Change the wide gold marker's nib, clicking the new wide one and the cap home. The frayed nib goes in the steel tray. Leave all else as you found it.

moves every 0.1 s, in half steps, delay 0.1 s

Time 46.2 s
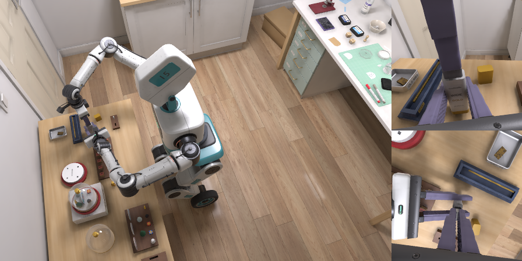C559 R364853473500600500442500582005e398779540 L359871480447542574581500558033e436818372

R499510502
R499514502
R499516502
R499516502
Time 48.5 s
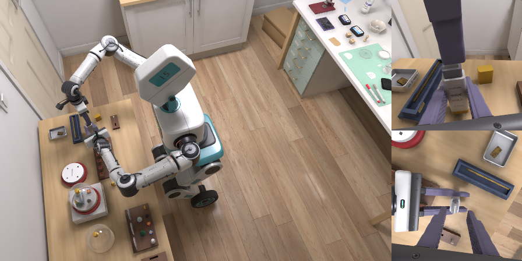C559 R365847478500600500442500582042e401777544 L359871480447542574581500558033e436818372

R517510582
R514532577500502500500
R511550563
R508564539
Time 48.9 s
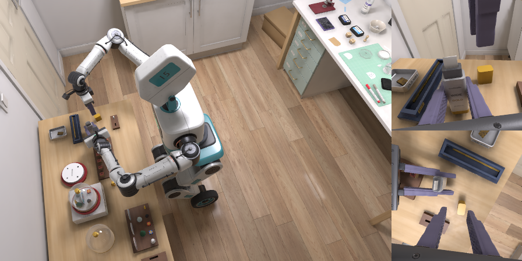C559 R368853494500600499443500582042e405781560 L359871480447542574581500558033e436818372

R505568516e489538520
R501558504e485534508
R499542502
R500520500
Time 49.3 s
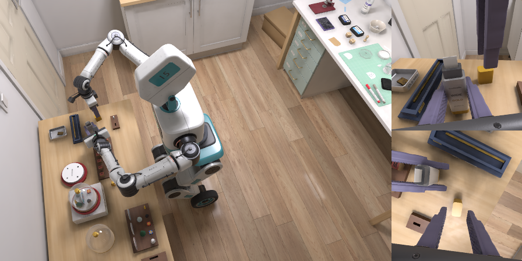C559 R368865496500600500443500582042e403787562 L359871480447542574581500558033e436818372

hold
hold
R500512500500500500496
R500524500
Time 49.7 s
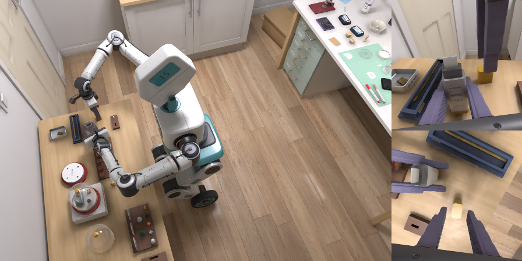C559 R368867496500600500443500582042e403788562 L359871480447542574581500558033e436818372

R500532500
R500534500
R500532500
R500526500
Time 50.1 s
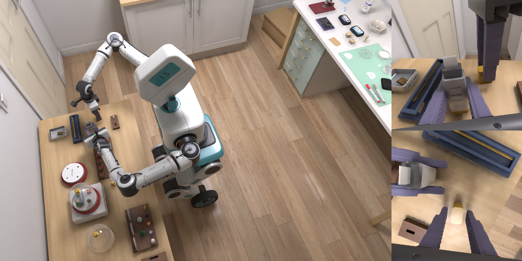C559 R368875496500600500443500582038e401791562 L359871480447542574581500558033e436818372

R500514500
hold
hold
R500500500500498500462
hold
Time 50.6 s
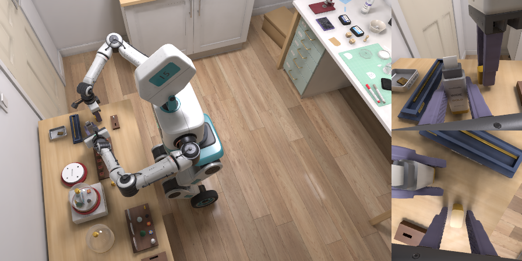C559 R368877496500600500443500582038e401792562 L359871480447542574581500558033e436818372

hold
hold
hold
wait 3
R500482500
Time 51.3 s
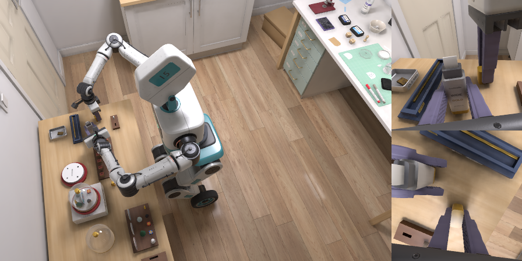C559 R368877496500600500442500582021e401792562 L359871480447542574581500558033e436818372

R500460500
R500434500
R500416500e516466497
R499404497
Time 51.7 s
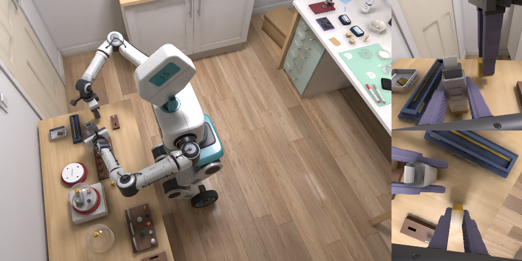C559 R368866496500600499443500582021e403787563 L359871480447542574581500558033e436818372

R500402494
R496410480
R493424458
R487452430
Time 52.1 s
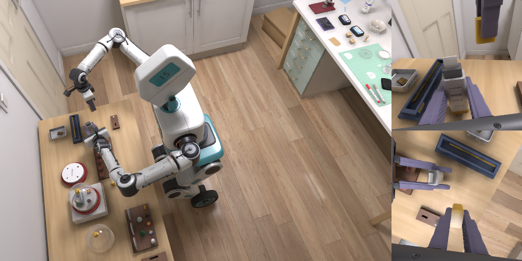C559 R367845493500600499442501582021e404780557 L359871480447542574581500558033e436818372

R484480415e477474418
R486500422
R489510439
R492524466
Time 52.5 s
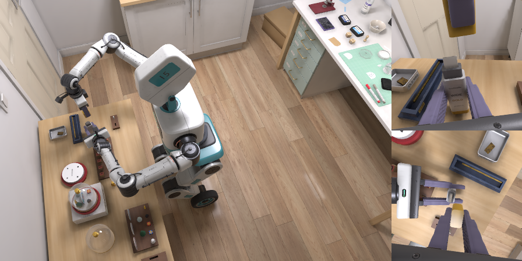C559 R365841476501600501442500582021e400777541 L359871480447542574581500558033e436818372

R496532486
R499534497
R498530499
R500518500
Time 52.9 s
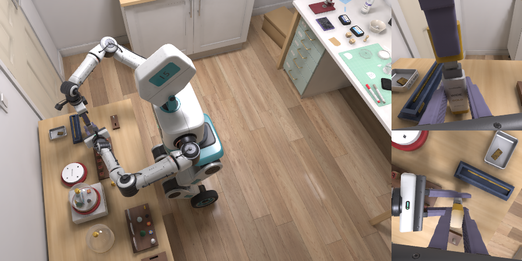C559 R364847473500600500442500582021e398778540 L359871480447542574581500558033e436818372

hold
hold
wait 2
R499502502
R499506502
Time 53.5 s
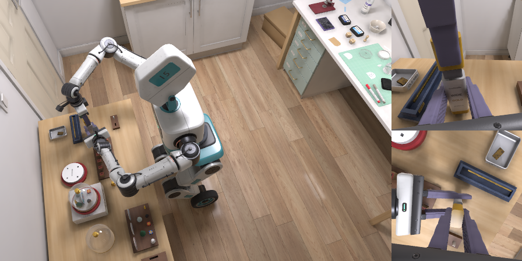C559 R364849473500600500442500582021e398779540 L359871480447542574581500558033e436818372

R500510500
R500510500
R500510500
R500512500
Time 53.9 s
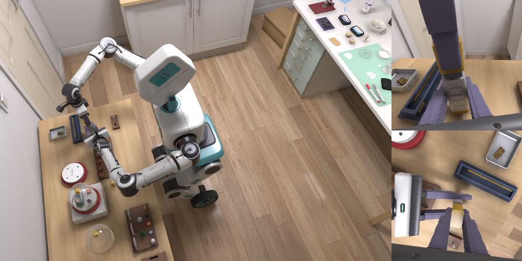C559 R364851473500600500442500582021e397780541 L359871480447542574581500558033e436818372

R500512500
R500510500
R500510500
R500510500
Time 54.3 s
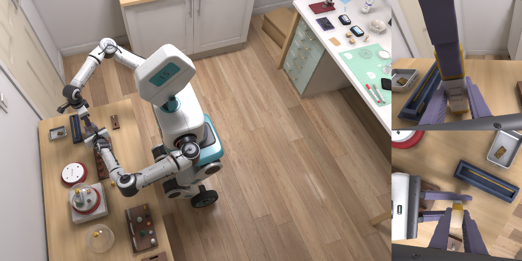C559 R364854473500600500442500582021e397781541 L359871480447542574581500558033e436818372

R500510500
R500514500
R499518502
R499522502
R499526502
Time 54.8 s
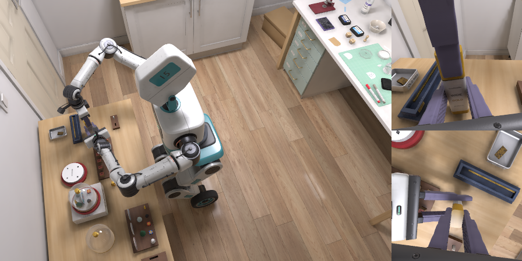C559 R364854473500600499442500582021e397781541 L359871480447542574581500558033e436819372

R499528502
hold
hold
R499518502
R499510502
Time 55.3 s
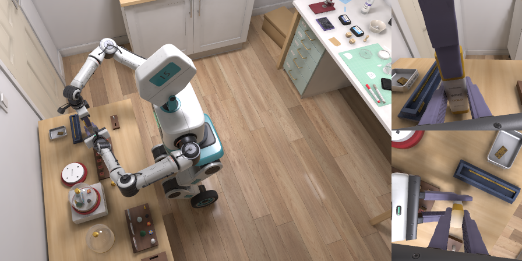C559 R364854473500600500442500582021e397781541 L359871480447542574581500558033e436819372

R499500502
R499494502
R500494500
hold
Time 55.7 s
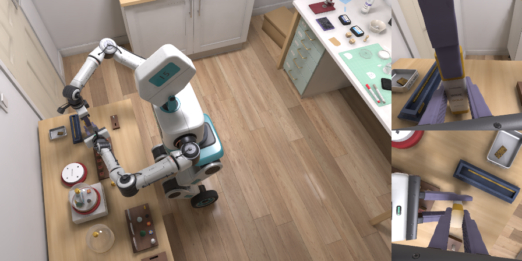C559 R364853473500600500443500582021e397781541 L359870480447542574581500558033e436818372

hold
R500498500
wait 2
R500500500
R500504500500500500529
hold
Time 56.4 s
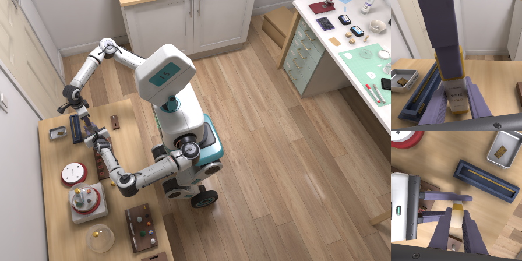C559 R364854473500600500442500582021e397781541 L359870480447542574581500558033e436818372

hold
hold
hold
hold
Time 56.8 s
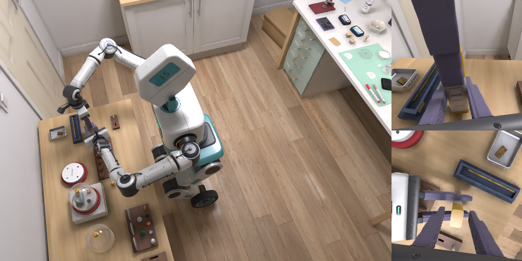C559 R364854473500600500442500582050e397781541 L359871480447542574581500558033e436818372

R500498500
R500482500e508486496
R500462500 L500496500
R499438502 L497482497500496500500
R498420506500500500520 L492464493500492500500
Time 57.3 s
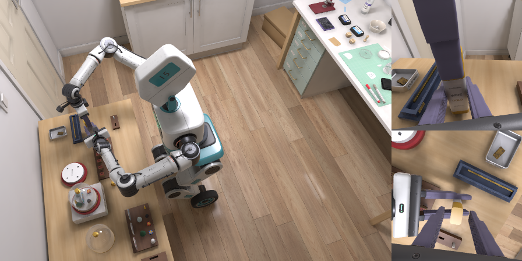C559 R364850474500600500443500582050e398779540 L359870480447542574581500558033e436818372

R494410517 L485442487500488500500
R493406527 L480426483500484500500
R489412532 L470436475500478500500
R489420532 L458454467500474500500
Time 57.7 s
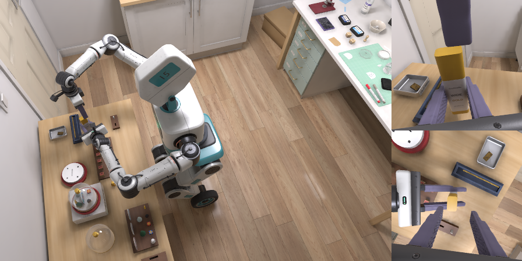C559 R362828478500600500443500582070e402773541 L355857477439542568574500567033e438816370

R492442525 L449476458500468500500
R494462517 L444490452500464500500
R497482509 L440496446501464503500
L438498446499464502500
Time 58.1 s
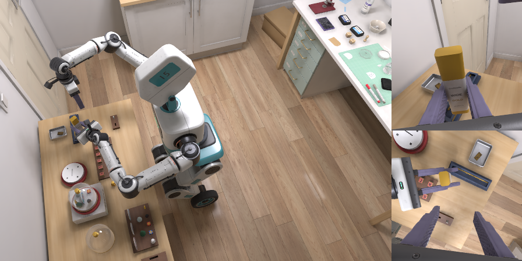C559 R361816483500600499443501582070e404771541 L344852467425542551556500583033e437821371

L440500446500464500500
L440502446500464500500
L441500444500464500500
L443500445500464500500
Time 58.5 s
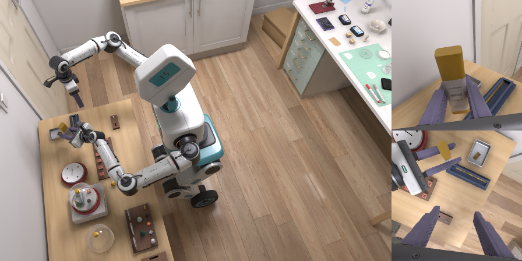C559 R361816483500600500443500582070e404770540 L332852456415542531534500594033e435824375

L444502446500464500500
L446504446500464500500
L451514450499466502500
L458526456499470502500
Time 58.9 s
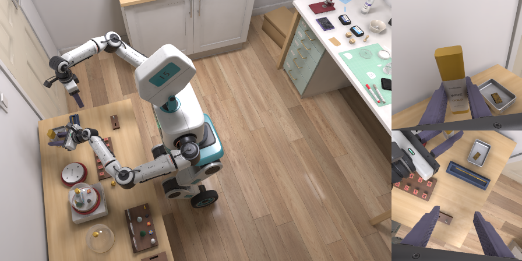C559 R361816483500600500443500582070e404770540 L319852444410543507507499600033e431824384

L468532468500478500500
L480530483500488500500
L492518493498494499500
hold
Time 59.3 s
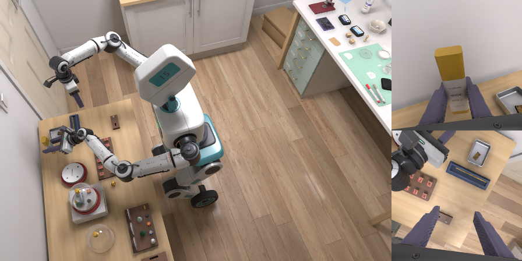C559 R361816483500600500443500582070e404770540 L312859436410542491490499600033e429828392

L500500500500500500500
hold
L500502500
L500514500
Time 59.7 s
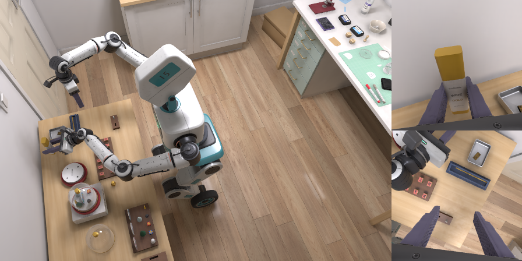C559 R361816483500600500443500582070e404770540 L312859436410542490489500599033e429828393

L500530500
L502542501
L502544501
L500534500
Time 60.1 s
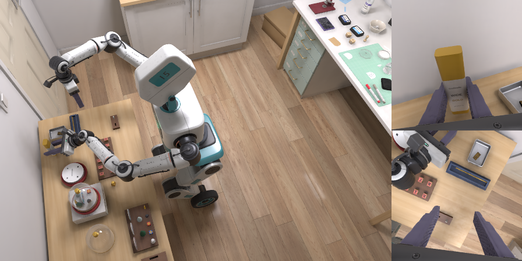C559 R361816483500600500443500582070e404770540 L312867436410542490489500599033e430832394

L499522502500500500529
L500510500
hold
hold
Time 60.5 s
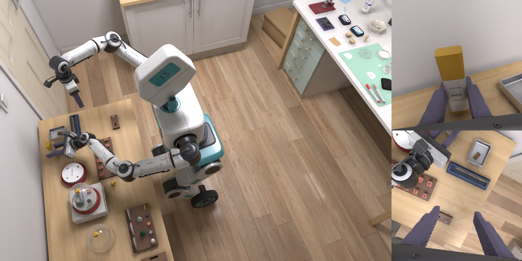C559 R361816483500600500443500582070e404770540 L312871436410542490489500599052e430834395

hold
hold
L500500500
hold
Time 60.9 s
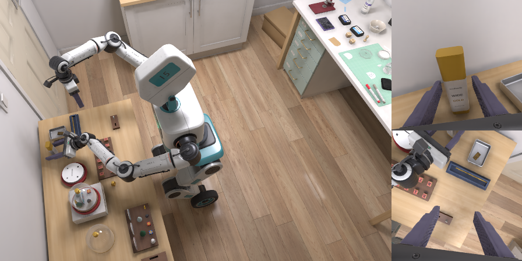C559 R361816483500600500443500582070e404770540 L312871436410542490489500599062e430834395

hold
hold
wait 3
L514490503500500500520
L530480504
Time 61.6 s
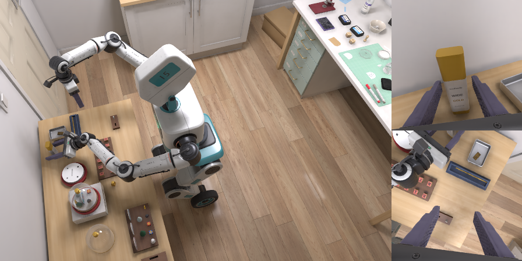C559 R361816483500600500443500582070e404770540 L312871436410542490489500599062e430834394

L549466504
L564456504
L570450506
L567452508
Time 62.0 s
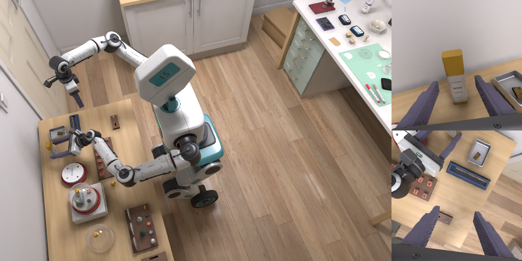C559 R361816483500600500443500582070e404771540 L322864437410542491489500599082e431831386

L551464504
L533476503
L516488501
hold
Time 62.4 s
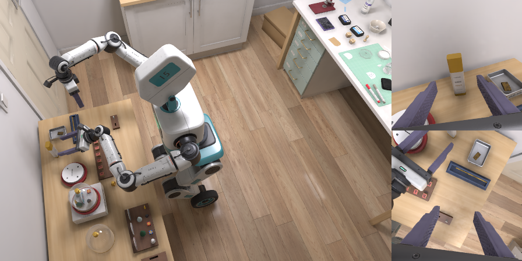C559 R361816483500600500443500582070e404771540 L334855439410542491489500599082e433828380

hold
hold
hold
hold
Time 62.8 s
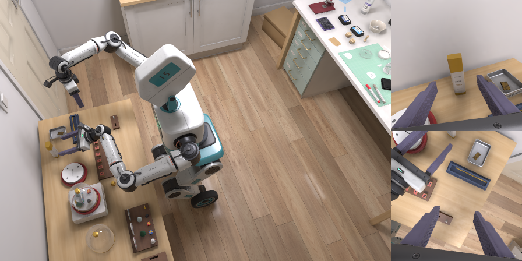C559 R361816483500600500443500582070e404770540 L334855438410542490489500599082e433828380

hold
hold
hold
hold
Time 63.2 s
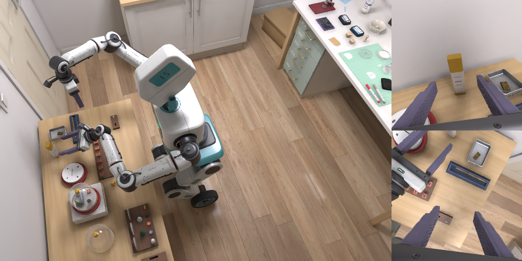C559 R361816483500600500443500582070e404770540 L334855439410542490489500599082e433828380

done
